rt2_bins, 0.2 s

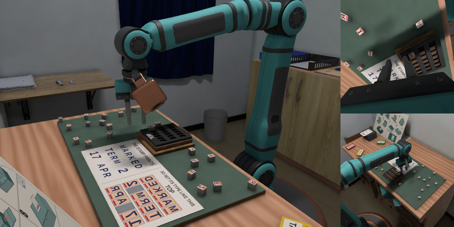R 505 -210 75, 0 0 -100, -77 64 0, 31. Camera 1077 360 404, -74 -57 -36, -61 79 0

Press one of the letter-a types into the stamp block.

0 159 99 128 128 128 60 182
